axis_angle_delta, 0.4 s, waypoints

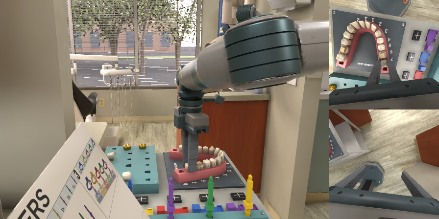R 476 -213 228, 0 0 -100, 0 -100 0, 128. L 508 347 18, 0 0 -100, -74 68 0, 24. Base. Camera 246 1055 374, 42 -87 -24, -90 -44 0

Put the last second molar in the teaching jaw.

right position: 0.0 0.0 0.0; rotation: 0.43 -0.90 -0.09 0.1
left position: 0.0 0.0 -0.1; gripper: 3.9
base: 0.0 0.0 0.0
